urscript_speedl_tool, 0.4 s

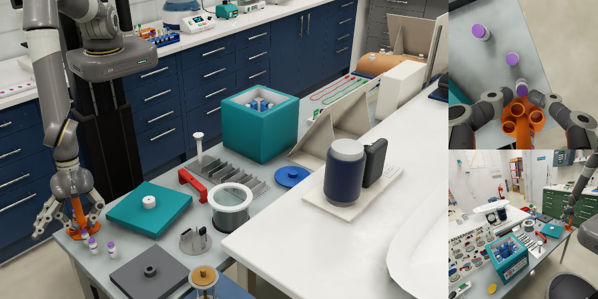R -449 786 918, 3 98 -17, -93 -3 -35, 19, tips 0 -26 175, 30 122 160, 0 16 175, -30 122 159. Camera 868, -2 52 86, 100 4 0

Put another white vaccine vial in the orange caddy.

speedl(in_tool([-0.009, -0.001, 0.050, 0.00, 0.00, 0.00]), a=5)
rq_move(228)
set_thumb([0.000, 0.033, -0.002])
set_index([0.000, 0.000, 0.000])
set_middle([0.000, -0.012, -0.001])
set_ring([0.000, -0.001, 0.003])
